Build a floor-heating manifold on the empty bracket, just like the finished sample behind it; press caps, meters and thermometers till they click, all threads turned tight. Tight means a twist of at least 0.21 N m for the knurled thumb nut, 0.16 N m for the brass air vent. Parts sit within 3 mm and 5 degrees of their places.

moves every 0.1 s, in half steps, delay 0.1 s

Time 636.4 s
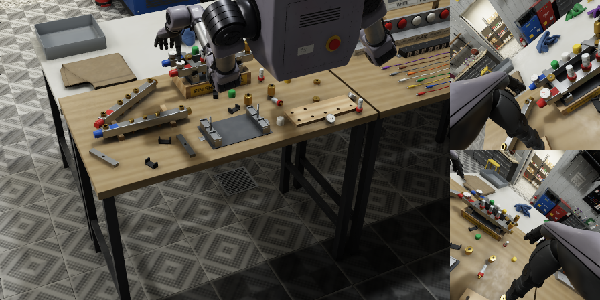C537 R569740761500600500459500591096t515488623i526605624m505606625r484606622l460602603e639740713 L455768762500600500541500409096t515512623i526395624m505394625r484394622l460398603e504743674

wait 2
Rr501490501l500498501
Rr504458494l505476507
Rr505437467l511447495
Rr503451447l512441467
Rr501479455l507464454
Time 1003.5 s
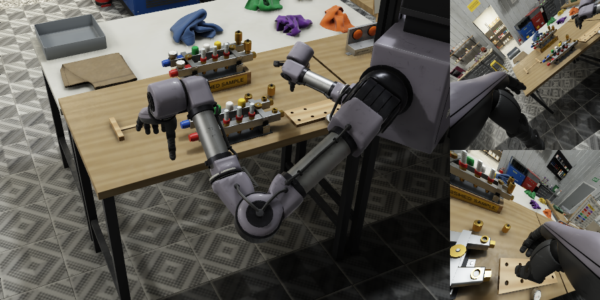C537 R569785731500600505509495599027t515526625i522568625m505568625r489540566l473538560e621748644 L469714549501600500534500406096t515512623i526395624m505394625r484394622l460398603e521706471

hold
hold
hold
hold
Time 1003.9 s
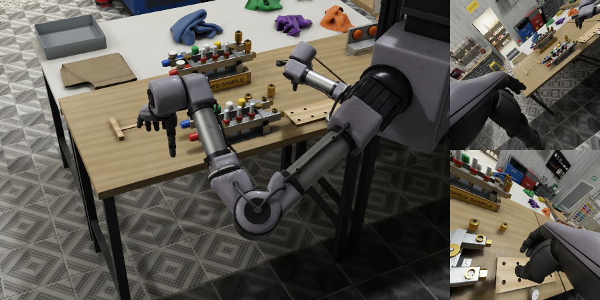C537 R570785731500600505510495599027t515526625i522568625m505568625r489540566l473538560e623748644 L468714549500600500533500406096t515512623i526395624m505394625r484394622l460398603e521705473

hold
R503502500501494499500t500499500i500501500m500501500
R507504499500488497500t500496500i500505500m500504500
R516512498500474492500t500492500i501508500m500508500
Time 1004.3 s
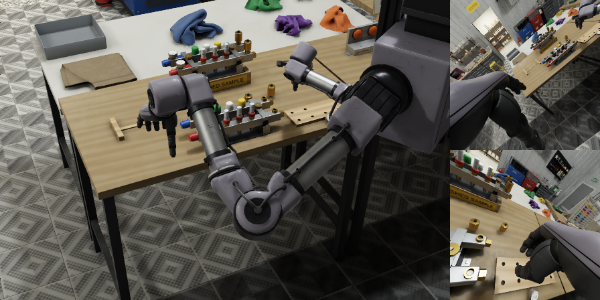C537 R570785731500600506508494600027t515526625i522568625m505568625r489540566l473538560e624748644 L468714550500600500533500406096t515512623i526395624m505394625r484394622l460398603e521705473

R523516500501460487500t500490500i501510500m500510500
R533522498503448486500t500490500i501509500m500509500
R534524497503442486500m500506500
R537526497504440484500
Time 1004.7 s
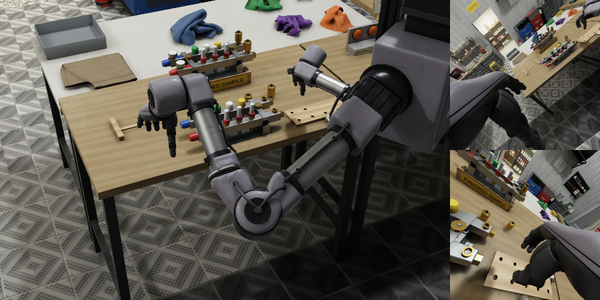C537 R576789730508599508476494597051t515514625i523580625m505580625r489540566l473538560e632751644 L468714550500600500533500406096t515512623i526395624m505394625r484394622l460398603e521705473

R534524497507442484500
R535524495508440486500
R537524494508440486500
R538524495510440487500
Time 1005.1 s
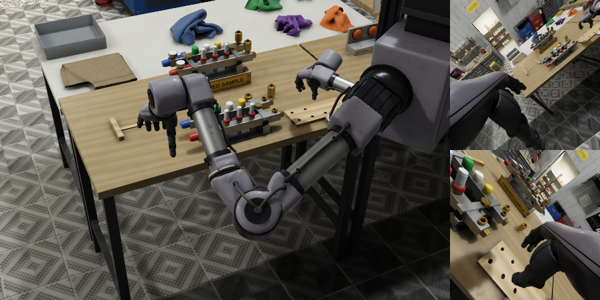C537 R583794730514597518437495577054t515512625i524581625m505581625r489540566l473538560e646752644 L468714550500600500533500406096t515512623i526395624m505394625r484394622l460398603e521705473

R538526495511440489500
R538526495513442490500
R538526495514442491500
R541526495514442494500
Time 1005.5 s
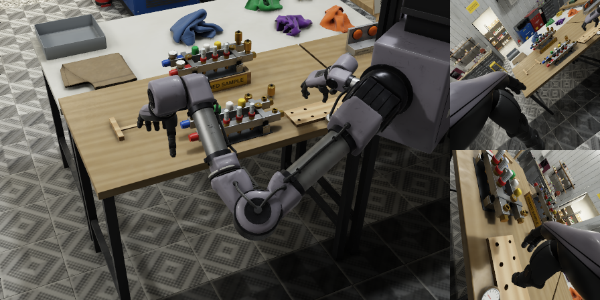C537 R591800729512594532410496543054t515512625i524581625m505581625r489540566l473538560e661751646 L468714550500600500533500406096t515512623i526395624m505394625r484394622l460398603e521705473

R541526495514440494500
R541526495516440496500
R540526497516440498500
R542526497516440501500
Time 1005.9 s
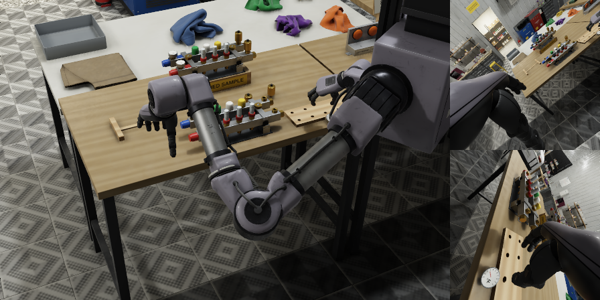C537 R599805729498589545400498500054t515512625i524581625m505582625r489540566l473538560e675745649 L468714550500600500533500406096t515512623i526395624m505394625r484394622l460398603e521705473

R541526498514444500500
R537528500513450501500
R528528500510458501500
R517522500507474501500
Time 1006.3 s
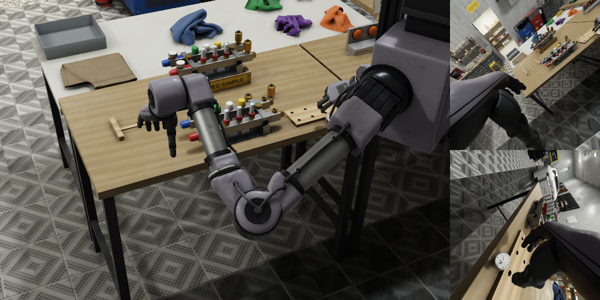C537 R606811729479584551407499463054t515512625i524581625m505582625r489540566l473538560e684737656 L468714550500600500533500406096t515512623i526395624m505394625r484394622l460398603e521705473

R507514499501486501500
R504508499
hold
hold
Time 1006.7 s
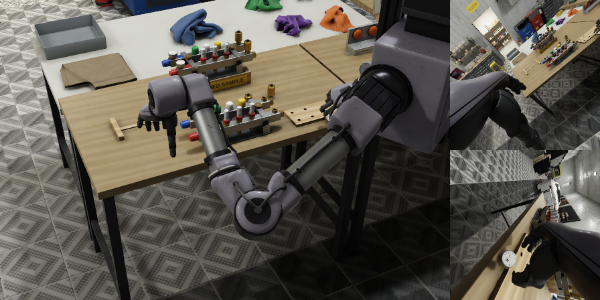C537 R607813728474583550411500454054t515512625i524581625m505581625r489540566l473538560e683736659 L468714550500600500533500406096t515512623i526395624m505394625r484394622l460398603e521705473

hold
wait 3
R499506501501500499500
R499514501t500504500i500498500m500498500
R499526499t500503500i500499500m500499500
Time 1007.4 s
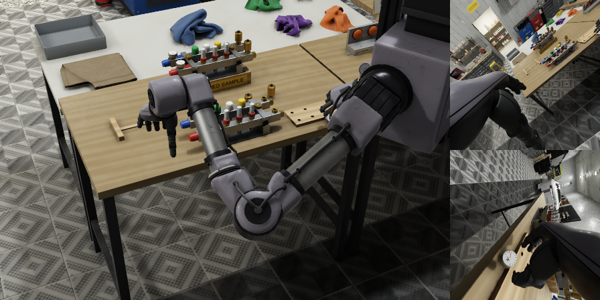C537 R607814729474583550411500454054t515512625i524581625m505581625r489540566l473538560e682736659 L468714550500600500533500406096t515512623i526395624m505394625r484394622l460398603e521705473

R500536500501502501500t500509499i500497500m500497499r500500499l500500499
R500538500t500501500i500499500m500498500r500501500l500500499
R500530500t500502500i500498500r500501500
R500518500t500508499i500495500m500495500r500500499l500500499
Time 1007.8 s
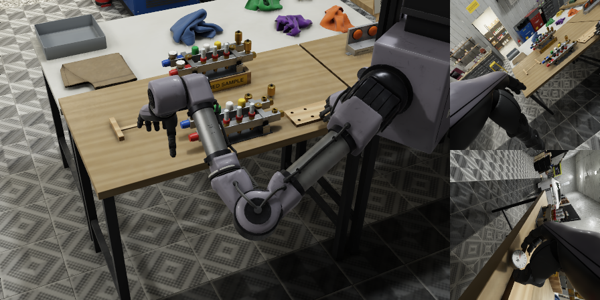C537 R607821729474582551411500455046t515518624i523579625m505579625r489540566l473538559e678739658 L468714550500600500533500406096t515512623i526395624m505394625r484394622l460398603e521705473

R500510500t500502500i500497500m500497500r500499500l500500501
Rt500504500i500495500m500495500
Rt500503500i500495500m500495500
Rm500495500
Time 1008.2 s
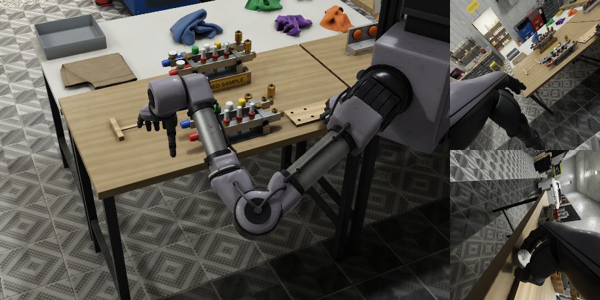C537 R607823729474582551411500455036t515522624i523574625m505574625r489540566l473538560e676740658 L468714550500600500533500406096t515512623i526395624m505394625r484394622l460398603e521705473

Rt500504500i500495500m500495500
Rt500503499i500498499m500498499
Rt501512497i500495499m500496498r500501498l500500498
Rt502520494i499492498m500492497r500500497
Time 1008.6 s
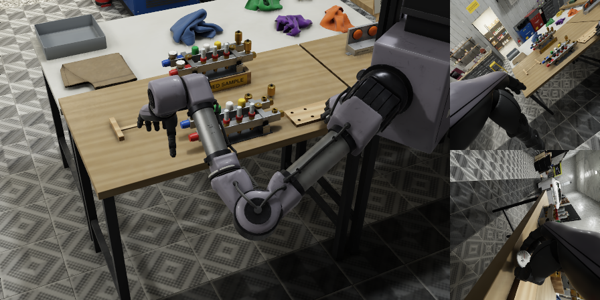C537 R607823729474582551411500455033t515523624i523571625m505571625r489540566l473538560e676740658 L468714550500600500533500406096t515512623i526395624m505394625r484394622l460398603e521705473

Rt502521494i499490498m500491497r500500497l500500497
Ri499489498m500490497r500500497
R500496500r500500497l500500498
R500492500r500500497l500500498
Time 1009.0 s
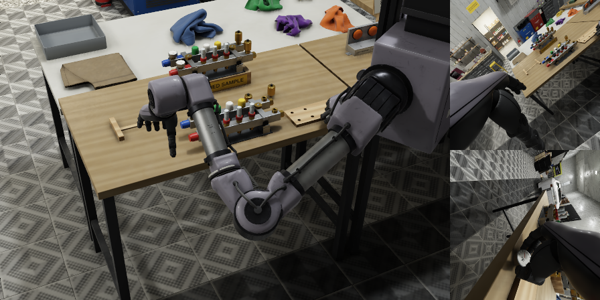C537 R607823729474582551411500455030t515525624i523571625m505570625r489540562l473538556e676740658 L468714550500600500533500406096t515512623i526395624m505394625r484394622l460398603e521705473

R501478501r500500497l500500498
R500462500
R501446501r500501498l500501498
R500436500
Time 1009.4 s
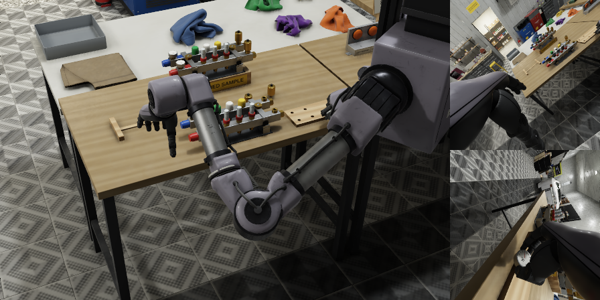C537 R607818729474582551411500455030t515525624i523571625m505570625r489540559l473538554e679739658 L468714550500600500533500406096t515512623i526395624m505394625r484394622l460398603e521705473

R500430503
R499430501r500501499l500501498
R500428500
R500430500
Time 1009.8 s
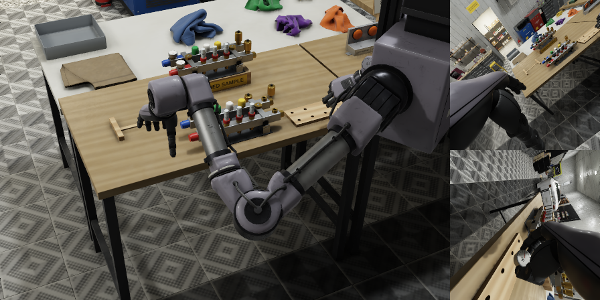C537 R607802729475582551411500455030t515525624i523571625m505570625r488542557l472539552e689731661 L468714550500600500533500406096t515512623i526395624m505394625r484394622l460398603e521705473

R500436500r500501499l500501499
R499444501
R500462500
R499478499
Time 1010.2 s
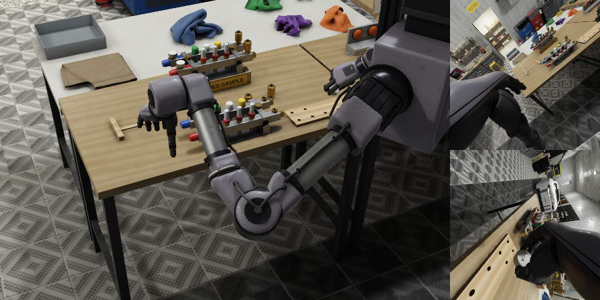C537 R607789729475582551411500455030t515525624i523571625m505570625r488543556l472540551e696720666 L468714550500600500533500406096t515512623i526395624m505394625r484394622l460398603e521705473

R499490499
hold
hold
hold
B502503505
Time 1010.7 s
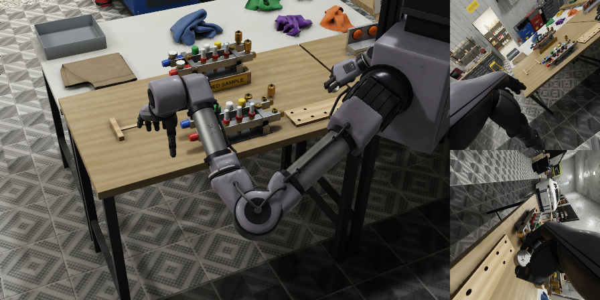C537 R607788729474582551411500455030t515525624i523571625m505570625r488543556l472540551e697716668 L468714550500600500533500406096t515512623i526395624m505394625r484394622l460398603e521705473

B508510518
B515520537
B520530553
B523535561
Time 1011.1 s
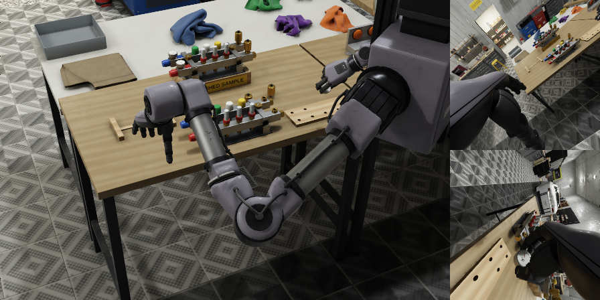C537 R595787727472582550413500450030t515525624i523571625m505570625r488543556l472540551e687716670 L465714541500600500538500408096t515512623i526395624m505394625r484394622l460398603e521705466

B523534559
B520529552
B515520538
B507509518
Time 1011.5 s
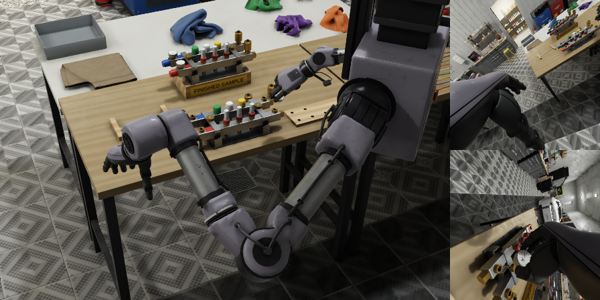C537 R554788714464582545422500438030t515525624i523571625m505570625r488543556l472540551e652717673 L455714510500600500552500415096t515512623i526395624m505394625r484394622l460398603e523705443

hold
hold
hold
hold
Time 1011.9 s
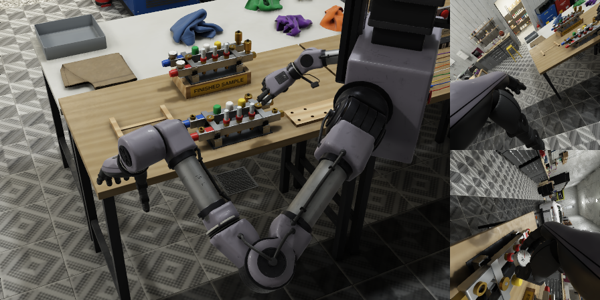C537 R543788709463582543425500434030t515525624i523571625m505570625r488543556l472540551e645717673 L454714501500600500556500417096t515512623i526395624m505394625r484394622l460398603e524705439

hold
R491498497499504499500
R480494495494512497500
R456488488489524494500
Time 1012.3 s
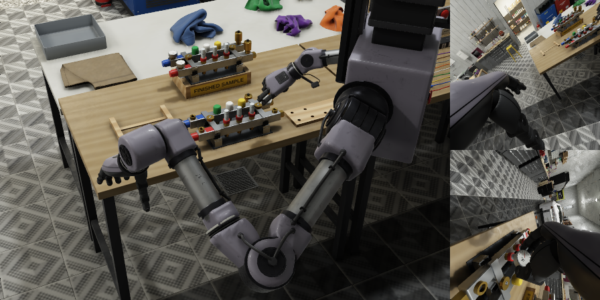C537 R543787709463582543424500435030t515525624i523571625m505570625r488543556l472540551e645717672 L454714501500600500556500417096t515512623i526395624m505394625r484394622l460398603e524705439

R435484481486538492500
R416484477482548490500
R409488475479554490500
R405492477477558495500
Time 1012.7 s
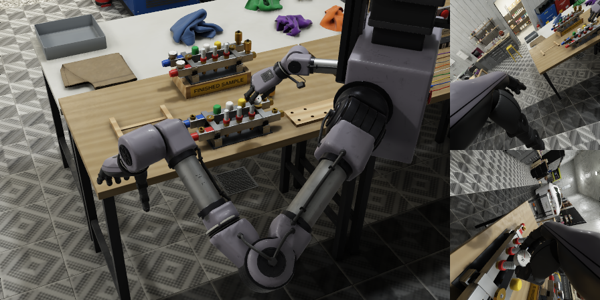C537 R531785705478589541411499455030t515525624i523571625m505570625r488543556l472540551e634734663 L454714501500600500556500417096t515512623i526395624m505394625r484394622l460398603e524705439

R402494474476558496500
R406498475476556499500
R406502475477556500500
R408514474476556502500
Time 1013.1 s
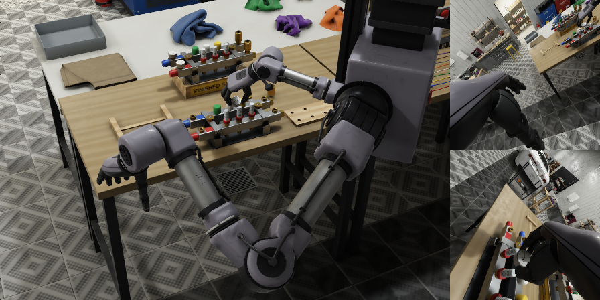C537 R512784700496596529400497495030t515525624i523571625m505570625r488543556l472540551e606748648 L454714501500600500556500417096t515512623i526395624m505394625r484394622l460398603e524705439

R409526475476556504500
R411542477477556509500
R421552478482550510500
R436556479486540509500
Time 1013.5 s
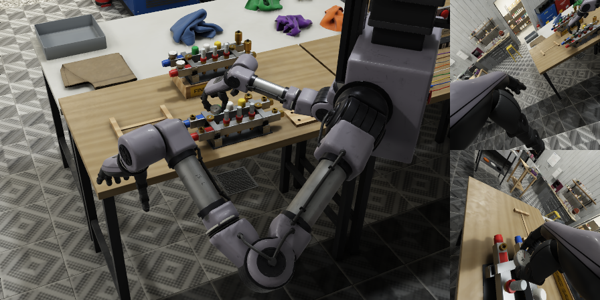C537 R493790695501599511407497536030t515525624i523571625m505570625r488543556l472540551e582747637 L454714501500600500556500417096t515512623i526395624m505394625r484394622l460398603e524705439

R450550485490530507500
R472536492494518506500
R487522496497508503500
R499510499
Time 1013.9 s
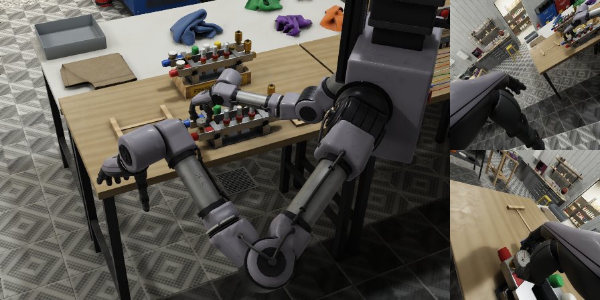C537 R482800691498600503417497556030t515525624i523571625m505570625r488543556l472540551e571744632 L454714501500600500556500417096t515512623i526395624m505394625r484394622l460398603e524705439

R500504500
hold
hold
hold
hold
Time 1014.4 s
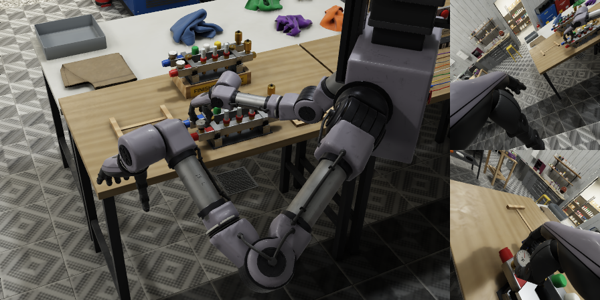C537 R482801691498600503418497557030t515525624i523571625m505570625r488543556l472540551e570743632 L454714501500600500556500417096t515512623i526395624m505394625r484394622l460398603e524705439

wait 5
R501500501
hold
hold
hold
hold
R500502500500504503500
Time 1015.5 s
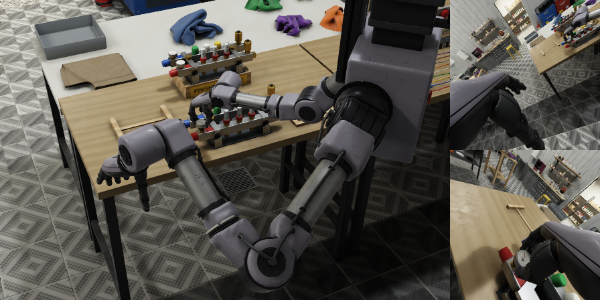C537 R482801691498600503418497557030t515525624i523571625m505570625r488543556l472540551e571743632 L454714501500600500556500417096t515512623i526395624m505394625r484394622l460398603e524705439

R503502500500508503500
R503502500500508503500
R500500500
R500502500
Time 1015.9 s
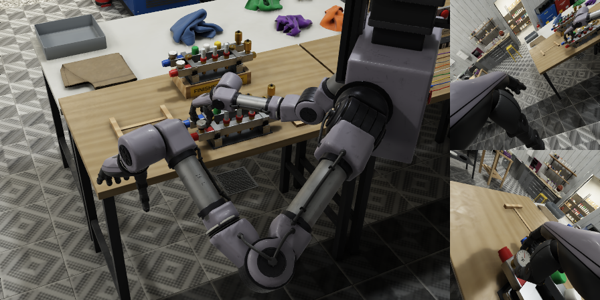C537 R483801691496600503421495560030t515525624i523571625m505570625r488543556l472540551e571744631 L454714501500600500556500417096t515512623i526395624m505394625r484394622l460398603e524705439

R500506500
R500508500
R499510499
R501514499
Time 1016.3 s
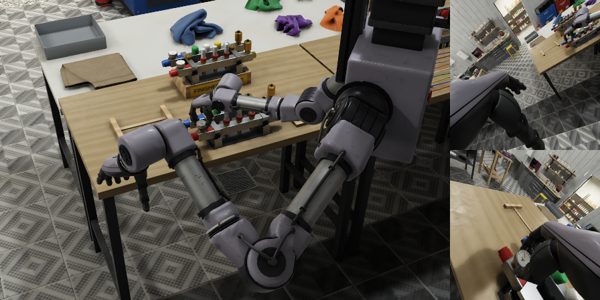C537 R483802691495600503421495560030t515525624i523570625m505570625r488543556l472540551e571744631 L454714501500600500556500417096t515512623i526395624m505394625r484394622l460398603e524705439

R501500499
hold
hold
hold
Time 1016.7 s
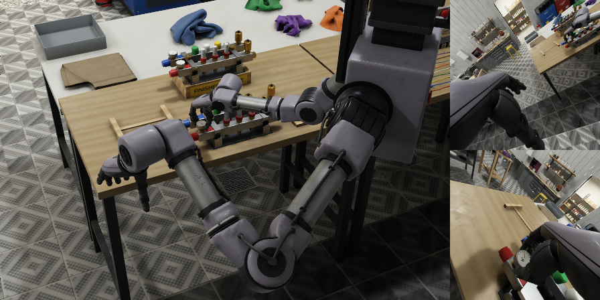C537 R483802691496600503421495560030t515525624i523570625m505570625r488543556l472540551e571744631 L454714501500600500556500417096t515512623i526395624m505394625r484394622l460398603e524705439

hold
R501500501
hold
R501498501
R501496501
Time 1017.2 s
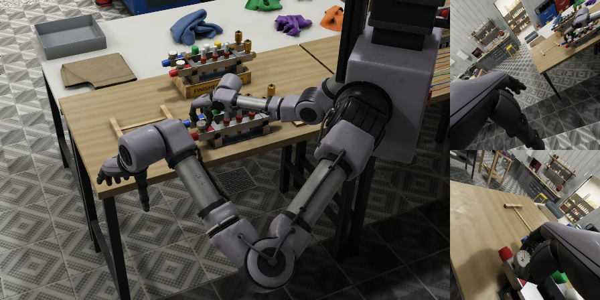C537 R483802691496600503421495560030t515525624i523570625m505570625r488543556l472540551e571744631 L454714501500600500556500417096t515512623i526395624m505394625r484394622l460398603e524705439

R500494500
R500494500
hold
hold
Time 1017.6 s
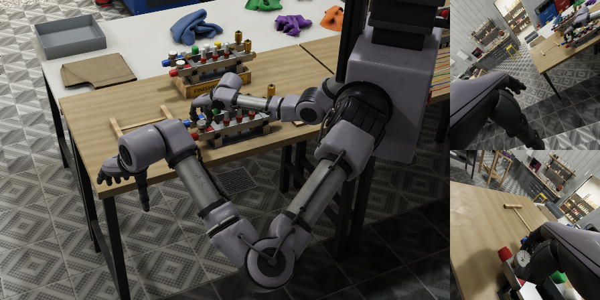C537 R483801691496600503421495560030t515525624i523570625m505570625r488543556l472540551e572744631 L454714501500600500556500417096t515512623i526395624m505394625r484394622l460398603e524705439

hold
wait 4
Rt502520495i499489497m500492498
hold
R499500499
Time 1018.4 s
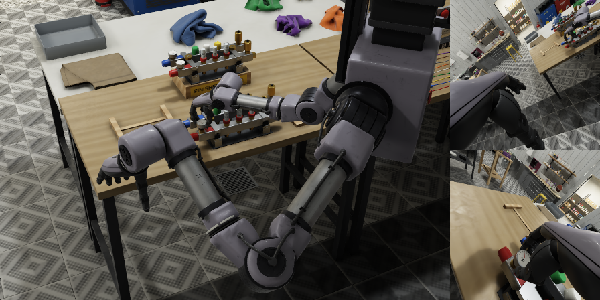C537 R483801691496600503421495560030t515525624i523570625m505570625r488543556l472540551e572744631 L454714501500600500556500417096t515512623i526395624m505394625r484394622l460398603e524705439

hold
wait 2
R499498499
R497498497499498501500
hold
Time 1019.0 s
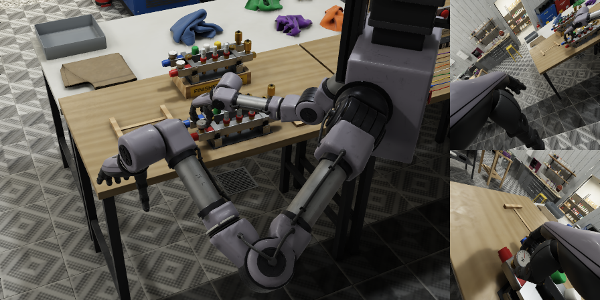C537 R483801691496600503421495560030t515525624i523570625m505570625r488543556l472540551e572744631 L454714501500600500556500417096t515512623i526395624m505394625r484394622l460398603e524705439

R499500499
R500502500
R500504500
R500506500
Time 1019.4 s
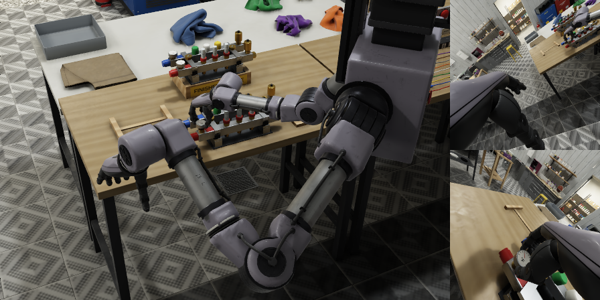C537 R482801691495600502420495560030t515525624i523570625m505570625r488543556l472540551e571744631 L454714501500600500556500417096t515512623i526395624m505394625r484394622l460398603e524705439

R500508500
R500510500
R500512500
R500498500
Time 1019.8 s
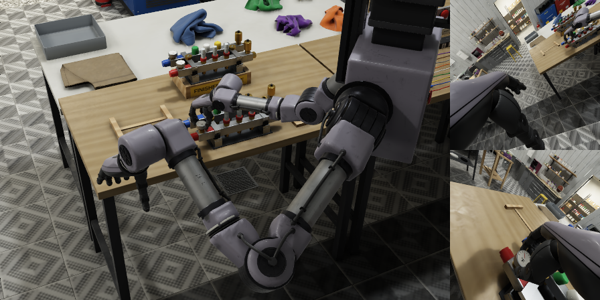C537 R482802691495600502420495560030t515524624i522569625m505570625r488543556l472540551e571744631 L454714501500600500556500417096t515512623i526395624m505394625r484394622l460398603e524705439

hold
hold
hold
hold
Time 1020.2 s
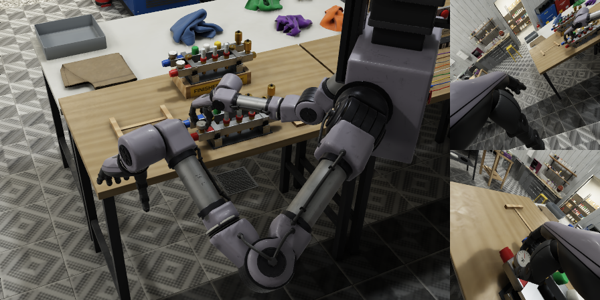C537 R482802691495600502420495560030t514524624i523569625m505570625r488543556l472540551e571744631 L454714501500600500556500417096t515512623i526395624m505394625r484394622l460398603e524705439

hold
R499498499
R499496499
R500494500
R500494500500498500500
hold
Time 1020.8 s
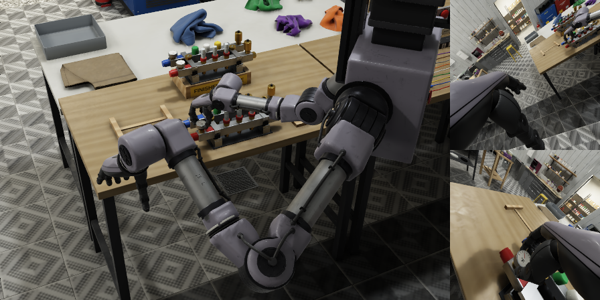C537 R482801690495600502420495560030t514524624i523570625m505570625r488543556l472540551e571744631 L454714501500600500556500417096t515512623i526395624m505394625r484394622l460398603e524705439

hold
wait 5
R501500501499500499500
hold
R500500503500498497500t504521494
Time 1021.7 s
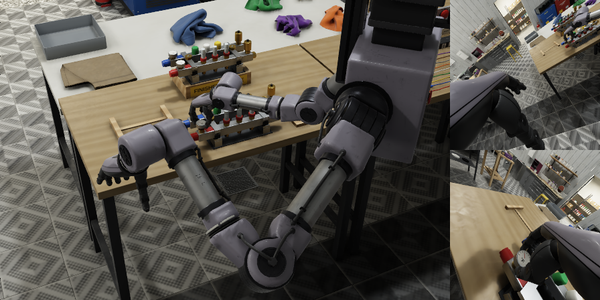C537 R482801691496600501419496559030t514524624i523570625m505570625r488543556l472540551e571744631 L454714501500600500556500417096t515512623i526395624m505394625r484394622l460398603e524705439

hold
hold
R501502501
R501506501
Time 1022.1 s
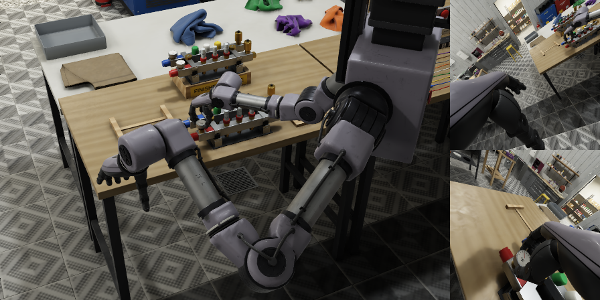C537 R482801691497600502419496558030t516525624i523570625m505570625r488543556l472540551e571744632 L454714501500600500556500417096t515512623i526395624m505394625r484394622l460398603e524705439

R500510500
R500512500
R500512500t501520494
R500514500
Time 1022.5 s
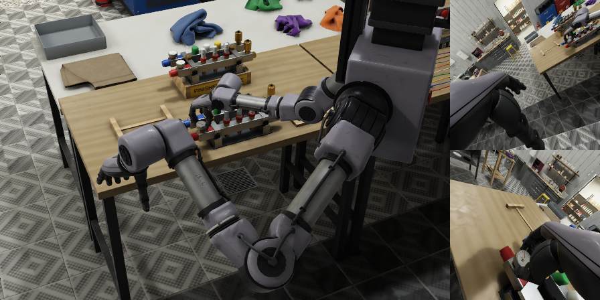C537 R482803691497600502419496558030t516524624i523570625m505569625r488543556l472540551e571743632 L454714501500600500556500417096t515512623i526395624m505394625r484394622l460398603e524705439

R500498500
hold
hold
hold
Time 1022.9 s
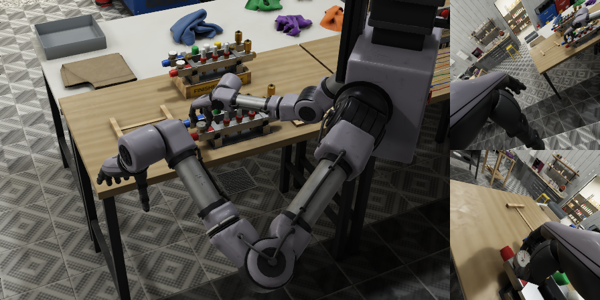C537 R482803691497600501419496558030t515524624i523570625m505569625r488543556l472540551e571743632 L454714501500600500556500417096t515512623i526395624m505394625r484394622l460398603e524705439

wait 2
R500500500t503527492i499487496m500489496
Rt504538485i499481494m500483493
R501504499
R503508500t505539484i498479494m500482493
R504512499
R507516499
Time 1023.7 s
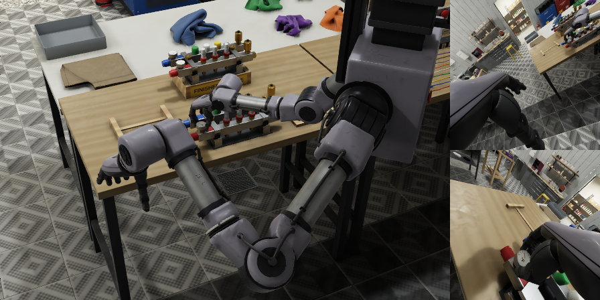C537 R482803691496600502419496558029t514525624i522569625m505569625r488543556l472540551e571744632 L454714501500600500556500417096t515512623i526395624m505394625r484394622l460398603e524705439

R508518497
R510522496
R510526496499500499500
R510530496
